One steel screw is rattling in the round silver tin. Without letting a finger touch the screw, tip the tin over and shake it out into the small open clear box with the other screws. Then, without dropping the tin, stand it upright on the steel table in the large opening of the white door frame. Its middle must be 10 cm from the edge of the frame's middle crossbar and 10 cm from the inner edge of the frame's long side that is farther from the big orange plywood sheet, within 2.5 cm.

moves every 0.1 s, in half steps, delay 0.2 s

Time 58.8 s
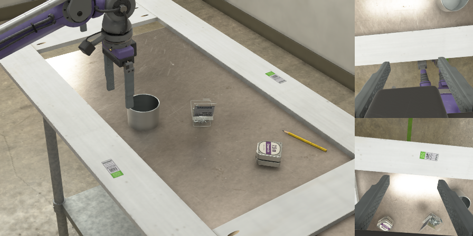C536 R470695542500600500444500583080e381655496 L432692630500600500556500417080e350661581

hold
R503502503498498499500
R509504506496492499495 L498500501
R515510512494484498500 L495500503
R523516521490476497496 L495498505
R529520529486470498500 L493496504
R532520534486466498496 L490496506
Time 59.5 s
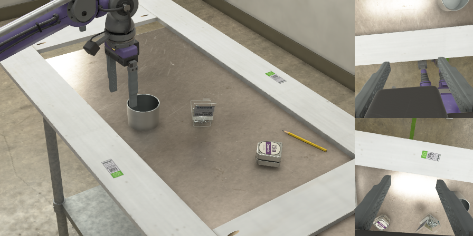C536 R473697544502600495435505576071e384655498 L431692631500600500556500417080e349661581

R532520536486466496500 L488498507
R530520535485466496496 L483496508
R527520538484466498500 L481494509
R526520540486468498496 L483494510
R526522542486468498500 L483496510
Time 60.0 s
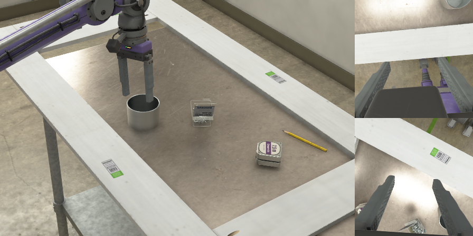C536 R481703554507598482415515550063e394659506 L427690633500600500556500417080e347660580

R525522544484466498496 L479494509
R522520548484466498500 L478494511
R520520547484468498496 L478494513
R520522549484468498500 L476494512
R519522553484468498496 L476492512
